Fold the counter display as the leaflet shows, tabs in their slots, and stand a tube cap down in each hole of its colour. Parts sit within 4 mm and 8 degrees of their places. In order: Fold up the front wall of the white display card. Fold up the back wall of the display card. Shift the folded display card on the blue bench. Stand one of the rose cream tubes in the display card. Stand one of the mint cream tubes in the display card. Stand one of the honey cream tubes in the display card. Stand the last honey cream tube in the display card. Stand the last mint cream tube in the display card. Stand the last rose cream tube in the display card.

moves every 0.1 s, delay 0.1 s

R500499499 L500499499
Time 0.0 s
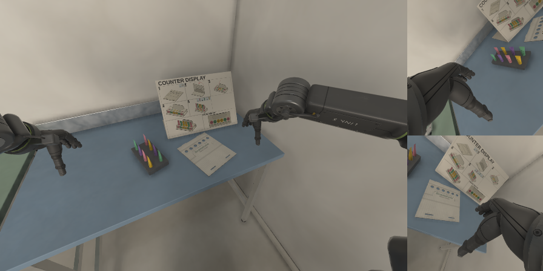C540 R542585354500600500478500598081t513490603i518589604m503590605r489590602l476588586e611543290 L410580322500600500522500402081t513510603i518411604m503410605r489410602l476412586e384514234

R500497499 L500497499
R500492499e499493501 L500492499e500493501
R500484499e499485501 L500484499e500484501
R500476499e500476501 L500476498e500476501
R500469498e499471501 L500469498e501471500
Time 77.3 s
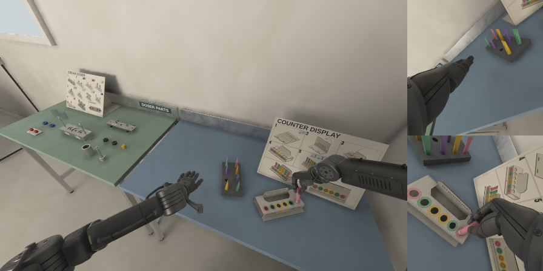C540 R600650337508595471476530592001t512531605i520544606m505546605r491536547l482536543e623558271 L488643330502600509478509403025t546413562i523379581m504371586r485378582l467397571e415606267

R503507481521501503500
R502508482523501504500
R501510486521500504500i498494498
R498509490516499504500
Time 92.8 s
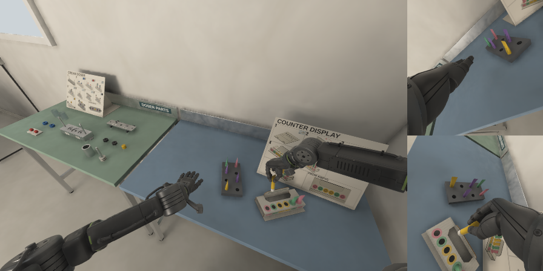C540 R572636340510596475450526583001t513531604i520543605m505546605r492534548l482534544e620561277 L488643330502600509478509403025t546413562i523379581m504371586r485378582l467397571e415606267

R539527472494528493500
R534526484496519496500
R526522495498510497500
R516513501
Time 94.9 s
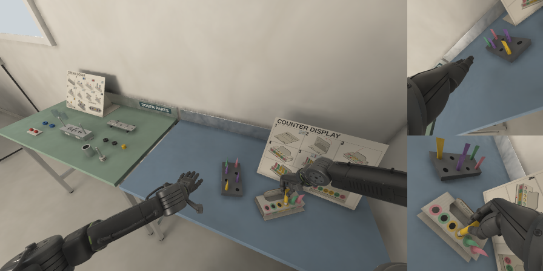C540 R587651335507597476467525591001t513531604i520543605m505546605r492534548l482534544e622561271 L488643330502600509478509403025t546413562i523379581m504371586r485378582l467397571e415606267

R503509482523500505500
R501510486520500505500
R498510489515499505500
R497507493509499504500
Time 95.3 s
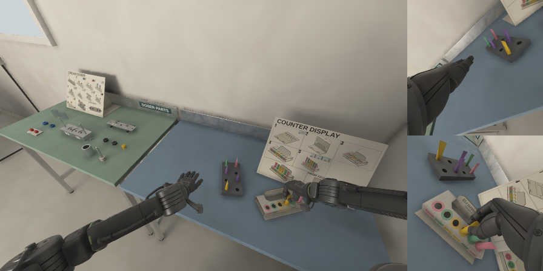C540 R588654331503600500468501595001t513531604i520543605m505546605r492534548l482534544e625559265 L488643330502600509478509403025t546413562i523379581m504371586r485378582l467397571e415606267

R498503496505499502500
hold
hold
hold
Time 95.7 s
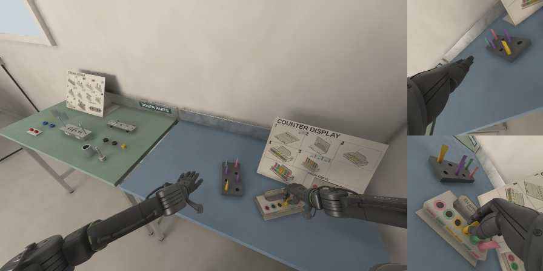C540 R588655330500600506467495594001t513531604i520543605m505546605r492534548l482534544e625559264 L488643330502600509478509403025t546413562i523379581m504371586r485378582l467397571e415606267

hold
R499501499t501506499i499497499m500497499
R499502499t500501500i500499500m500499500
Rt500499500i500501500m500501500
Rt500498500i500502500m500502500
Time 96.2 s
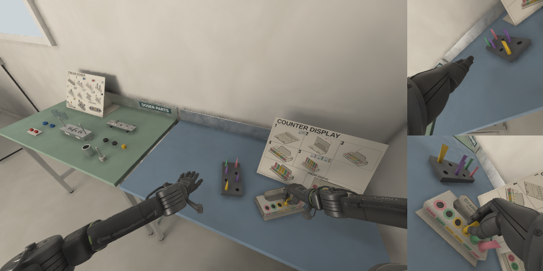C540 R588656330500600506467494594002t513531604i521544605m505546605r492534548l482534544e625559264 L488643330502600509478509403025t546413562i523379581m504371586r485378582l467397571e415606267

Rt500498500i500503500m500503500
R500498499t500497500i500503500m500503500
R500486499t500492500i500511500m500509500r500500502l500500501
R498471499t500493500i500511500r500499503l500499504
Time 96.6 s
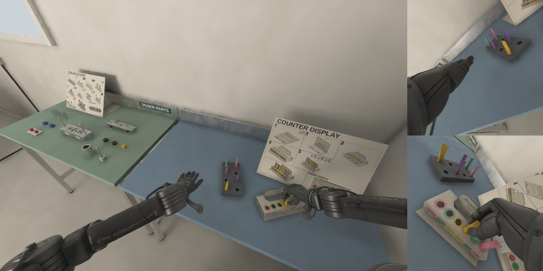C540 R588656330500600506467495594007t512528604i521546605m505549605r492534548l482534544e625559264 L488643330502600509478509403025t546413562i523379581m504371586r485378582l467397571e415606267

R491458503i499509500
R482454508500498500500m501503500r500500505
R467463514499490500500r500500504
R455476518499480500500l501500501
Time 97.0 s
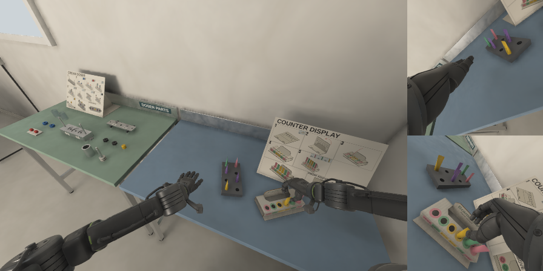C540 R586645332500600506467494594023t512521604i520557605m505557605r492534551l482533547e626555260 L488643330502600509478509403025t546413562i523379581m504371586r485378582l467397571e415606267

R448488518498472499500r500500502l501500501
R448495516499468499500l500500501
R448498513499466499500l500500502
R449499512499465500500e484520537
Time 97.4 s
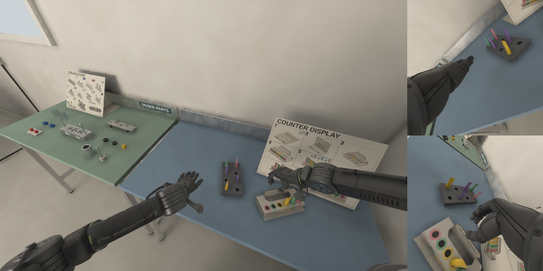C540 R571639338500600504444497583024t512521604i520557605m506558605r492534555l482533548e624558266 L488643330502600509478509403025t546413562i523379581m504371586r485378582l467397571e415606267

R449499512499465500500e481518539
R449499512499465500500e477516542
R449499512499465499500
R448499512499465499500
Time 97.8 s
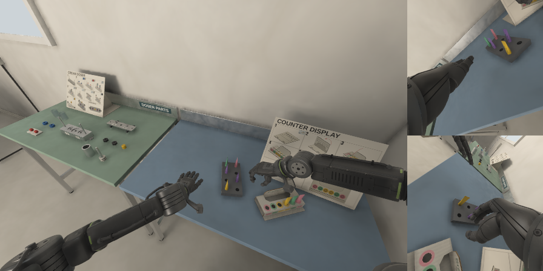C540 R555640342500600502417498555024t512521604i520557605m506558605r492534555l482533550e619565279 L488643330502600509478509403025t546413562i523379581m504371586r485378582l467397571e415606267

R446502513499467499500
R445507513499470500500
R452512511499479500500
R463514508
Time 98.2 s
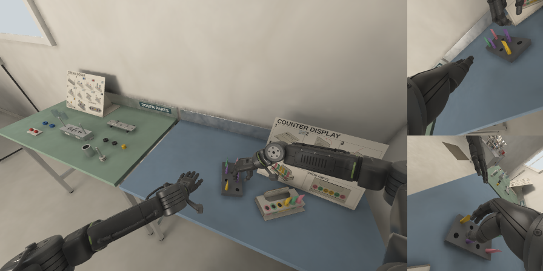C540 R538641347500600500402500520024t512521604i520557605m506558605r492534555l482533550e608571293 L488643330502600509478509403025t546413562i523379581m504371586r485378582l467397571e415606267

R477511504
R488507501
R495503499501500500500
hold
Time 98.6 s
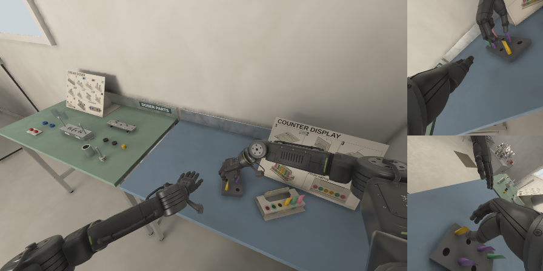C540 R528645349500600499401500510024t512521604i520557605m506558605r492534555l482533550e600576299 L488643330502600509478509403025t546413562i523379581m504371586r485378582l467397571e415606267

hold
R499499499
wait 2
R500506499t500505500i500495500m500495500
R500513499
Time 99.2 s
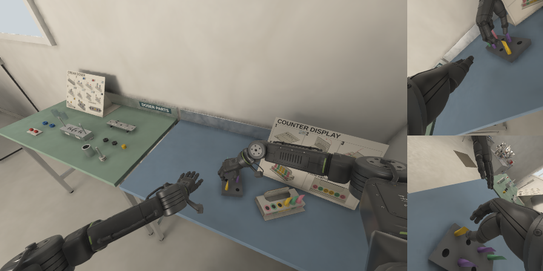C540 R528645349500600500401500510024t512521604i520557605m506558605r492534555l482533550e600576299 L488643330502600509478509403025t546413562i523379581m504371586r485378582l467397571e415606267

R500520499t500505500i500495500m500495500
R500522499t500504500i500495500m500495500
R500521499t500504500i500495500m500495500
R500518498t500504500i500495500m500495500
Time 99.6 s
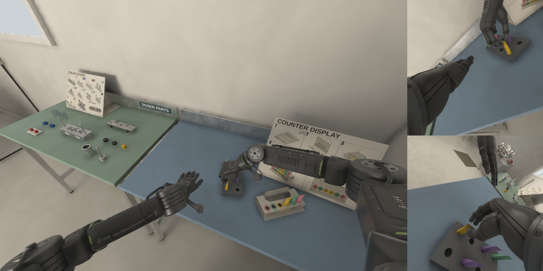C540 R528651349500600500401500510013t513526604i520552605m506552605r492534555l482533550e598579299 L488643330502600509478509403025t546413562i523379581m504371586r485378582l467397571e415606267

R499512498t500504500i500494500m500495500
Rt500504500i500494500m500495500
Rt500501500m500498500
R500498499t501506498i499498498m499498498
